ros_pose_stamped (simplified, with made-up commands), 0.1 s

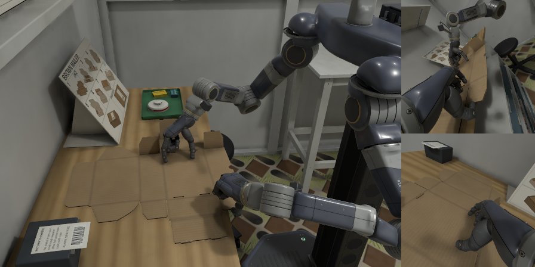R 514 -63 16, -3 35 -94, 100 9 0, 50, tips 17 2 124, 16 89 125, 6 44 69, -10 41 61, -21 40 55. L 402 157 13, 23 -32 -92, -26 89 -38, 34, tips 15 -13 114, 15 -80 114, 6 -43 74, -10 -40 66, -21 -39 59. Base. Camera 595 849 678, -14 -84 -53, -99 16 0
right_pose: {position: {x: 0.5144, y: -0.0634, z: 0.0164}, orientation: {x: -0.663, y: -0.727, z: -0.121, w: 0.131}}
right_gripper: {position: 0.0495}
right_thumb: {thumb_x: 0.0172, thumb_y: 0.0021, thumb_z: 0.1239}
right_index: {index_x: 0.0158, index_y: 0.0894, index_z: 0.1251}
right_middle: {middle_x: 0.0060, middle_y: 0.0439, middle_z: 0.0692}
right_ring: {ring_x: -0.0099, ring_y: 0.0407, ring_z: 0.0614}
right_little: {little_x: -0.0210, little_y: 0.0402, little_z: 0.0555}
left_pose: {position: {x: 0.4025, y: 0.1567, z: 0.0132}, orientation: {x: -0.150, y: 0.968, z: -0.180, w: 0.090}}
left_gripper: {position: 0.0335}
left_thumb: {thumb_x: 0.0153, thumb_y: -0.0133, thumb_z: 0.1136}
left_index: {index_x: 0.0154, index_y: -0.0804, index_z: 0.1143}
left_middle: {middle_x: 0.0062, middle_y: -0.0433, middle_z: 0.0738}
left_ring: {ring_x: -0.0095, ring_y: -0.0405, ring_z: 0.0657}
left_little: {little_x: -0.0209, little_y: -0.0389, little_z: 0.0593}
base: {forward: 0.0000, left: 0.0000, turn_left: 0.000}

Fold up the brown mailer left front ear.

right_pose: {position: {x: 0.5130, y: -0.0625, z: 0.0045}, orientation: {x: -0.665, y: -0.726, z: -0.116, w: 0.132}}
right_gripper: {position: 0.0464}
right_thumb: {thumb_x: 0.0151, thumb_y: 0.0051, thumb_z: 0.1242}
right_index: {index_x: 0.0148, index_y: 0.0886, index_z: 0.1251}
right_middle: {middle_x: 0.0060, middle_y: 0.0439, middle_z: 0.0704}
right_ring: {ring_x: -0.0099, ring_y: 0.0404, ring_z: 0.0626}
right_little: {little_x: -0.0210, little_y: 0.0400, little_z: 0.0566}
left_pose: {position: {x: 0.4029, y: 0.1495, z: 0.0197}, orientation: {x: -0.150, y: 0.968, z: -0.180, w: 0.089}}
left_gripper: {position: 0.0164}
left_thumb: {thumb_x: 0.0153, thumb_y: -0.0223, thumb_z: 0.1126}
left_index: {index_x: 0.0164, index_y: -0.0714, index_z: 0.1113}
left_middle: {middle_x: 0.0062, middle_y: -0.0436, middle_z: 0.0707}
left_ring: {ring_x: -0.0095, ring_y: -0.0405, ring_z: 0.0623}
left_little: {little_x: -0.0214, little_y: -0.0392, little_z: 0.0569}
